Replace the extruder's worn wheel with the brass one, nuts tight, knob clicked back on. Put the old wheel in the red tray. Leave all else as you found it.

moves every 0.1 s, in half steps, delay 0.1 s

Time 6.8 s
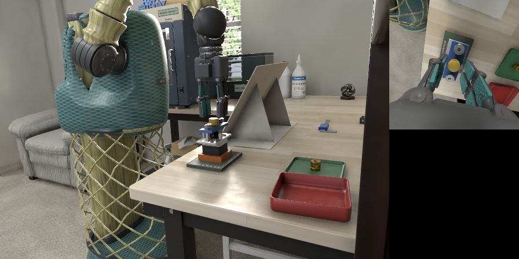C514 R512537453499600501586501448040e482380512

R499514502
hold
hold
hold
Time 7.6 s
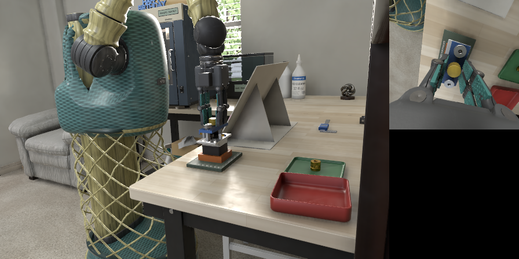C514 R512540453500600500586501448025e482380510

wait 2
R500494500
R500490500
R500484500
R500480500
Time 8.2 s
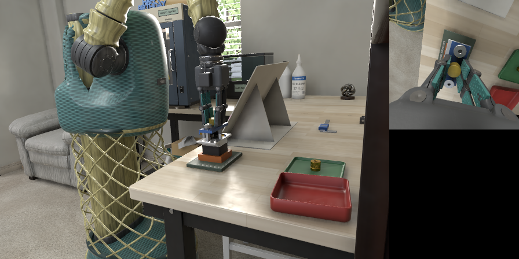C514 R512540453499600501586501448025e482380511

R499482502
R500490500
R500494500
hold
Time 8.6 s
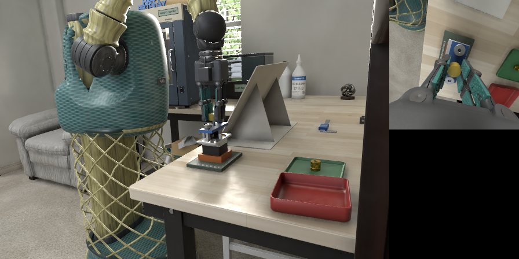C514 R512536453500600500586501448026e481379514

hold
hold
R505484497
R513468492
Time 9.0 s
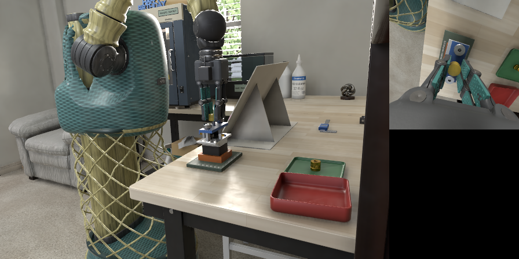C514 R512536453499600501586501448025e481379515

R541466477e507502511
R567478461e527516494
R581510450e548534473
R578540453e558546456
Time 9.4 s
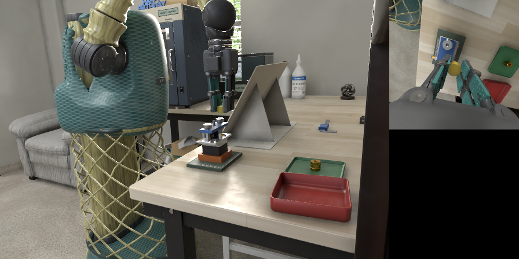C514 R523530446499600501586501448025e486383514

R557572466e560552444
R537594476e556556436
R521608486e550558434
R513608494e543556436
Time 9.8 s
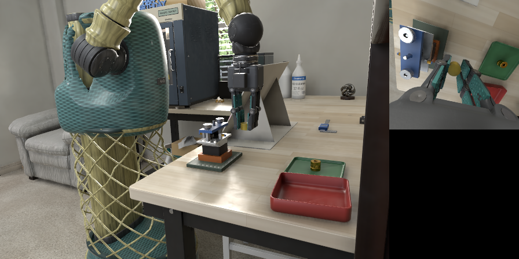C514 R534547439499600501586501448024e499395501

R504592499
R500572500
R499548502
R499530502
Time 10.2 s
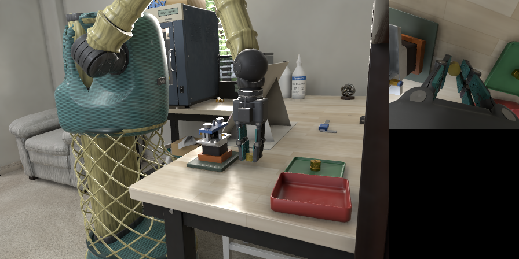C514 R535565439499600501586501448024e506405492

R499514502
hold
hold
R500502500
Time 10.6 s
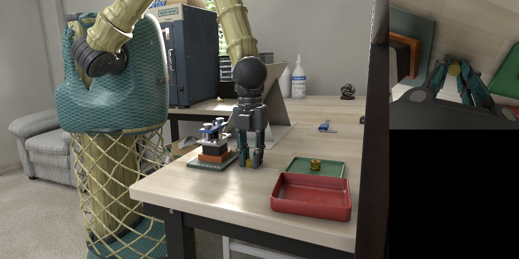C514 R535567439500600500586500448024e506405492

hold
hold
hold
R500500500
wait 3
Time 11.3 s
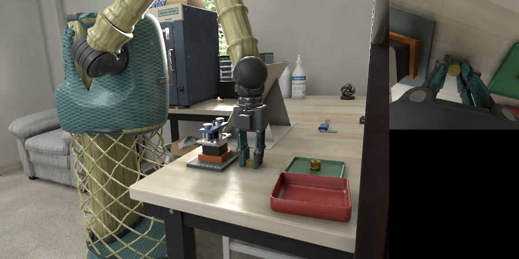C514 R535567438500600500586500448024e506405492

hold
R499500502500500500515
hold
hold
hold
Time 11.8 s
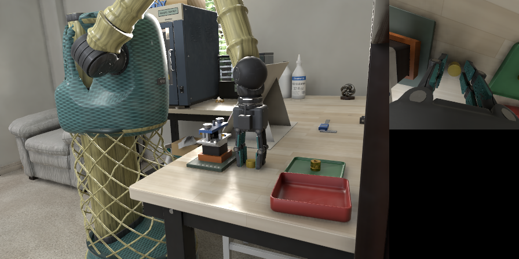C514 R535567439500600500586501448040e506405492

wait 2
R500486500
R499468502
R497436503500504500500
R492410504500512500500e468450555
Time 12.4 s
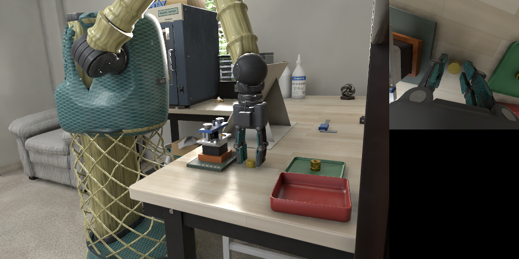C514 R535562439500600500585501448040e504401497

R487392502498526499500e461446569
R473390504500538500500e455446574
R451400509500544500500e442442557
R428418515502546501500e434440542
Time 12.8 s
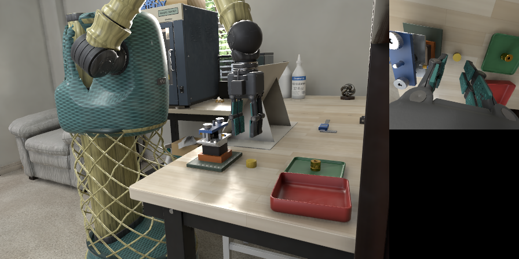C514 R531539440500600500572500431040e493388511

R408454517502546501500e446456531
R404488518502542501500e464474522
R424508516501526503500e479486508
R446514510499512502500e489492496
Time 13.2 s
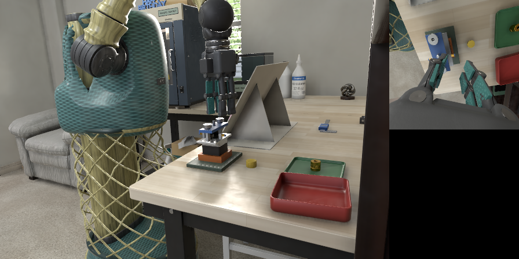C514 R512531443501600500547500411040e483381515

R473510504e496496494
R491504501
hold
hold
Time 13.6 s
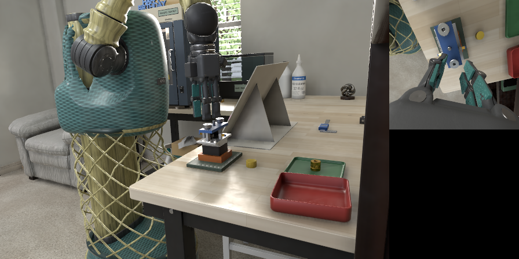C514 R507533444500600500544500410040e482380514

hold
hold
hold
R500514500500500500490
R500528500
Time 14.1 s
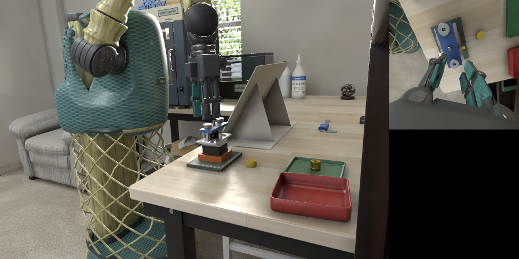C514 R507533444500600500544500410040e483380514

R502532501
R502526501
R499512502
hold
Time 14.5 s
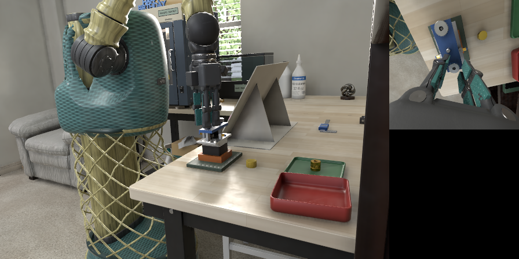C514 R507539444500600500544500410030e486383510

hold
hold
R500500500500500500482
hold
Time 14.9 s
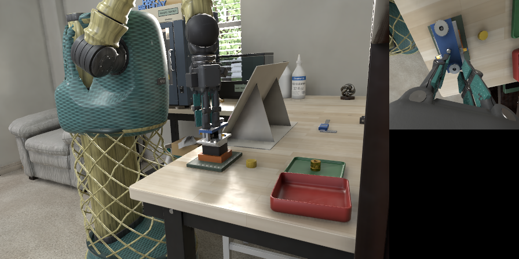C514 R507539444500600500544500410026e486383510

hold
hold
R500500500500494500500
R500500500500460500500e476488471
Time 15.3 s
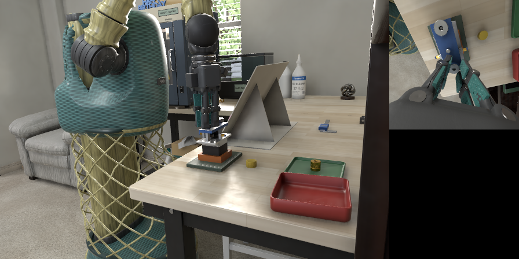C514 R507539444500600500546500411020e485382509

R500500500500424500500e456478448
R500500500500400500500e443476436
R500500500502390501500
R500500500502392501500e444484434
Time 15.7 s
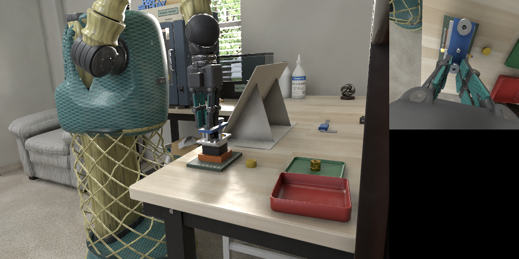C514 R507539444499600500592500461020e475378498

R500500500500396500500
R500500500500400500500
R500500500502400501500
R500500500502400501500
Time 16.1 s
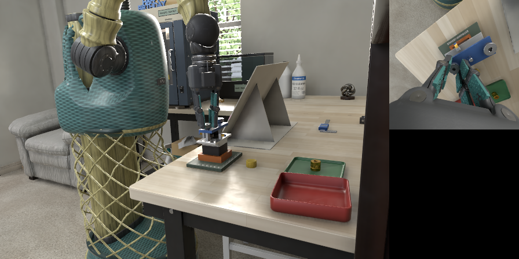C514 R507539444500600500593500537020e470377491

R500500500500400500500
R500500500500400500500
R500500500500400500500
R500500500500398500500
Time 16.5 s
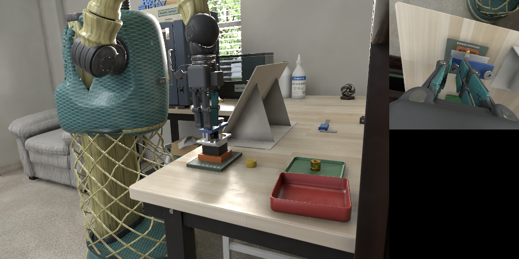C514 R507539444500600500542500591020e469377491

R502500501500398500500
R502500501500400500500
R502500501500400500500
R502500501500398500500
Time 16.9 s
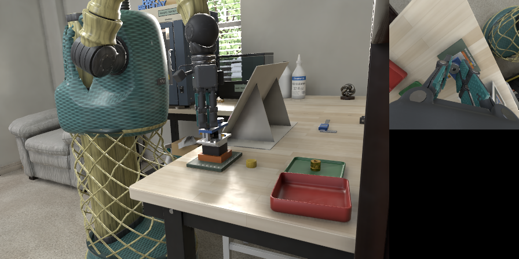C514 R507539444500600500468500595020e469377491

R502500501500398500500
R502500501500398500500
R502500501498400499500
R502500501498402499500
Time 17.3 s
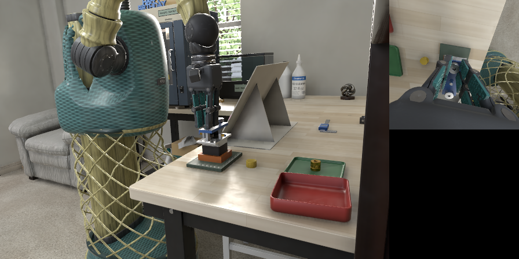C514 R507539444500600500411500546020e469377491

R502500501500410500500
R502500501500440500500
hold
hold
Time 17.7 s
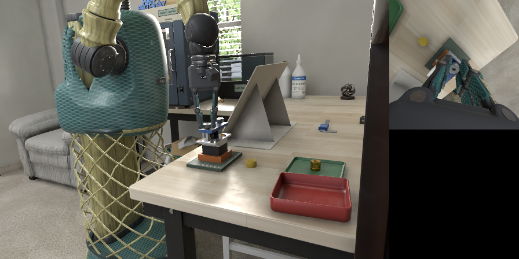C514 R507539444500600500400500504020e469377490

hold
R501500503500500500510
hold
hold
hold
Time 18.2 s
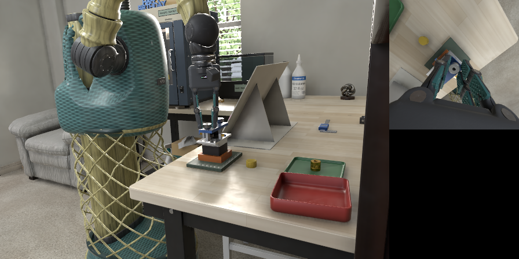C514 R507539444500600500400500503031e469377491

hold
hold
R500488500500538500500e541506561
R500478500500576500500e564510602
R503480505497596501500e562518595
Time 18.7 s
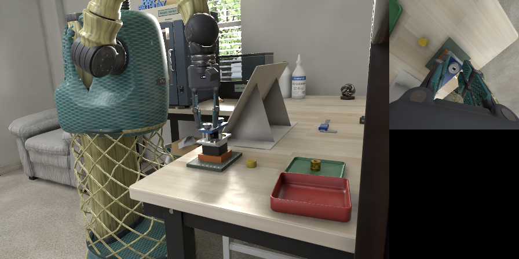C514 R506538444500600501403500523031e476378502

R499490502500606500500e560524582
R499498497501602498500e547524557
R501500498500592500500e523512526
R499498502500588500500e504502506
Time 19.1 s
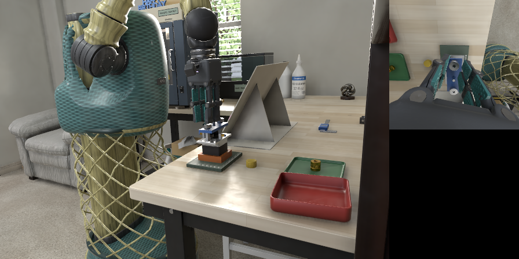C514 R507536444500600500445500584031e485382514

R500498500500590500500e498500499
R500500500500590500500e498500499
R500500500500588500500e500500500
R499500502500588500500e502500501
